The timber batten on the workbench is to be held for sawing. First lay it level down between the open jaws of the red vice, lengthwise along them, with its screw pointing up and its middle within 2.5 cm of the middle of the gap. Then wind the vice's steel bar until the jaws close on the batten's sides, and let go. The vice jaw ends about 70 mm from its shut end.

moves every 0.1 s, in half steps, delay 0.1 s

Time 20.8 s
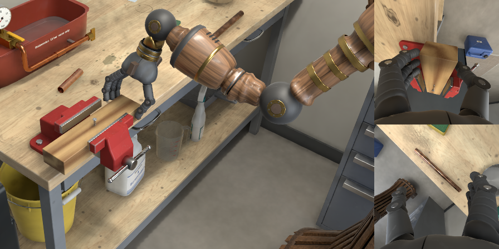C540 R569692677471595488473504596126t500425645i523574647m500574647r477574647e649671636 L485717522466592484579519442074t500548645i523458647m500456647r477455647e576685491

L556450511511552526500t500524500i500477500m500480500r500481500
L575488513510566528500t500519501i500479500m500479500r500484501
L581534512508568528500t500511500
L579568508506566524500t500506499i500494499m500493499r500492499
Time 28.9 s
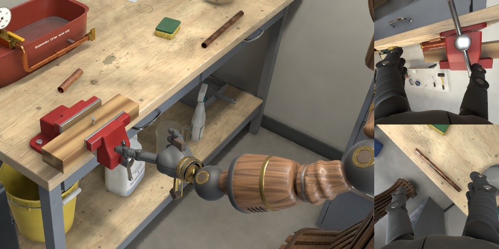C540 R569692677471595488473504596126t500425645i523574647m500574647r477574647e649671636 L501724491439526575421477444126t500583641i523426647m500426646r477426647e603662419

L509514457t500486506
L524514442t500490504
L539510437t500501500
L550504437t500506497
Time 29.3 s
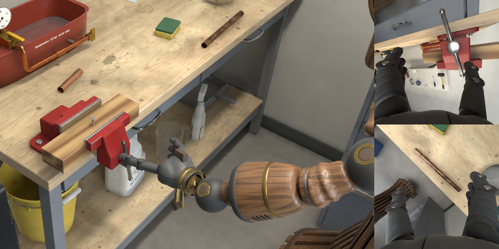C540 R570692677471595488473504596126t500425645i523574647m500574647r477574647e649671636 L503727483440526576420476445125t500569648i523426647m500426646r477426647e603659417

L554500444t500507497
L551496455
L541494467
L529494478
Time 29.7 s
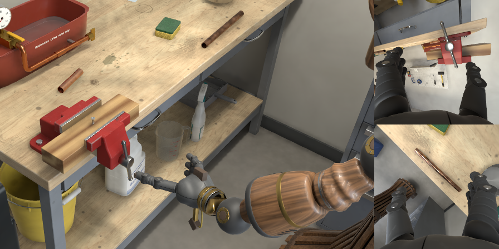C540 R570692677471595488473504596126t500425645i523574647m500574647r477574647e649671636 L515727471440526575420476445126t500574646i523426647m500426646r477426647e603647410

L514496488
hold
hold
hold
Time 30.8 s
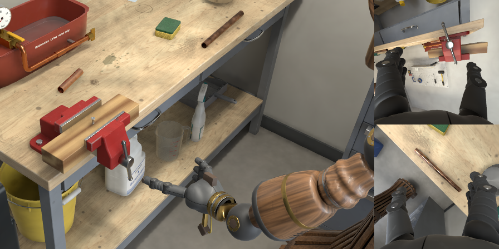C540 R570692677471595488473504596126t500425645i523574647m500574647r477574647e649671636 L518726468440526576420476445126t500575645i523426647m500426646r477426647e603643409

done
